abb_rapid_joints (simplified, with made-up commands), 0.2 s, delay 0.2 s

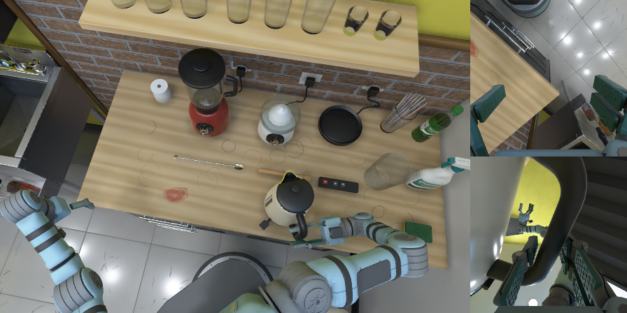R joints -63 64 81 -2 90 7, 114 -327 1067, 42 91 4, -87 41 -28, 33. L joints 68 0 46 0 -114 0, 553 211 1122, 0 0 -100, 0 100 0, 120. Torso joints 493. Camera 177 -128 2026, 27 -19 -94, -57 -82 0
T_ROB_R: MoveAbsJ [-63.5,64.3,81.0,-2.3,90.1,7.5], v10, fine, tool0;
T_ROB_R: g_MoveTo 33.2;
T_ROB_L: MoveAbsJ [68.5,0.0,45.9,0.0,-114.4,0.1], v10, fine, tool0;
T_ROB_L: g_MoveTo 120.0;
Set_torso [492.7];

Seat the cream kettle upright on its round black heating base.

T_ROB_R: MoveAbsJ [-65.0,70.2,66.5,3.0,105.6,5.1], v300, fine, tool0;
T_ROB_R: g_MoveTo 0.0;
T_ROB_L: MoveAbsJ [68.1,0.2,46.9,0.2,-114.9,-0.1], v20, fine, tool0;
